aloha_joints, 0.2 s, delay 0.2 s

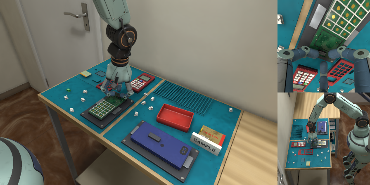R joints 3 38 113 16 24 -108, 447 2 31, 1 11 -99, 0 99 11, 23, tips 0 -20 133, 17 10 132, -17 10 132. Torso joints 310. Base. Camera 34 -376 471, 66 44 -61, 58 -81 4
[0.055, 0.668, 1.972, 0.279, 0.422, -1.885, 0.16, 0.000, -0.020, 0.133, 0.017, 0.010, 0.132, -0.017, 0.010, 0.132, 0.310, 0.000, 0.000, 0.000]

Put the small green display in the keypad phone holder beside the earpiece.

[0.045, 0.643, 1.972, 0.254, 0.448, -1.849, 0.25, 0.000, -0.029, 0.133, 0.025, 0.014, 0.132, -0.025, 0.014, 0.132, 0.310, 0.000, 0.000, 0.000]
